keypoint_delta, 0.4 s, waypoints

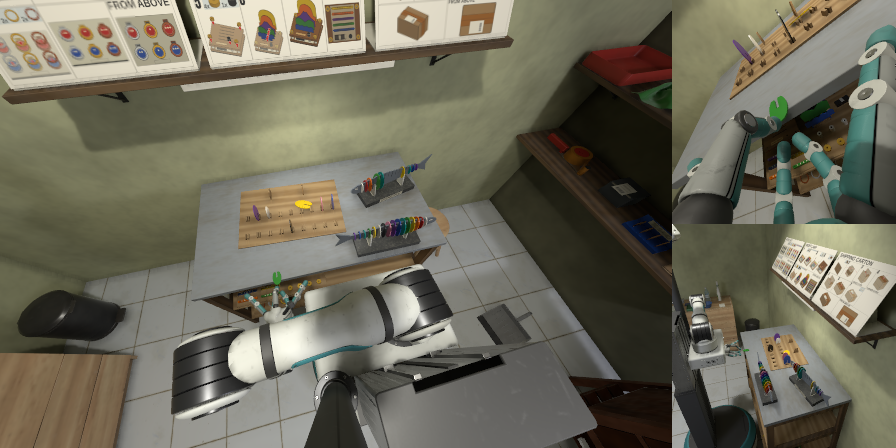R -223 888 220, -22 34 91, 8 94 -33, 22, tips 0 -19 147, 112 -37 129, 11 15 146, -11 15 146, -108 -35 133. Base. Head -14 59. Camera 896, 0 86 51, 100 0 0

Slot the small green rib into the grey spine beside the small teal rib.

R490504534503501501503501501t500499500i500500500m500500500r500500500l496499496 B500500500
